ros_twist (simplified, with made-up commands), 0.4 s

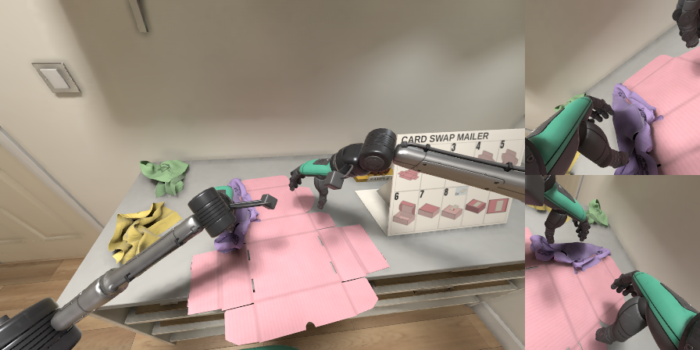R 471 -171 123, 0 -1 -100, 80 59 0, 78, tips 15 0 125, 21 93 126, 4 94 126, -12 94 122, -27 95 107. L 463 50 74, 12 1 -99, -99 -11 -13, 73, tips 15 -3 125, 21 -90 126, 4 -91 125, -13 -91 122, -27 -89 109. Base. Head -6 33. Camera 150 -9 490, 75 -8 -66, -10 -99 1

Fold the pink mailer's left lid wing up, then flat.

right_twist: {linear: {x: 0.000, y: 0.000, z: 0.000}, angular: {x: 0.00, y: 0.00, z: 0.00}}
right_gripper: {position: 0.078}
right_thumb: {thumb_x: 0.000, thumb_y: 0.000, thumb_z: 0.000}
right_index: {index_x: 0.000, index_y: 0.000, index_z: 0.000}
right_middle: {middle_x: 0.000, middle_y: 0.000, middle_z: 0.000}
right_ring: {ring_x: 0.000, ring_y: 0.000, ring_z: 0.000}
right_little: {little_x: 0.000, little_y: 0.000, little_z: 0.000}
left_twist: {linear: {x: -0.115, y: -0.007, z: -0.069}, angular: {x: -0.03, y: 0.22, z: 0.00}}
left_gripper: {position: 0.073}
left_thumb: {thumb_x: 0.000, thumb_y: 0.000, thumb_z: 0.000}
left_index: {index_x: 0.000, index_y: 0.000, index_z: 0.000}
left_middle: {middle_x: 0.000, middle_y: 0.000, middle_z: 0.000}
left_ring: {ring_x: 0.000, ring_y: 0.000, ring_z: 0.000}
left_little: {little_x: 0.000, little_y: 0.000, little_z: 0.000}
cmd_vel: {linear: {x: 0.000, y: 0.000}, angular: {z: 0.000}}
head: {pan: 0.00, tilt: 0.00}
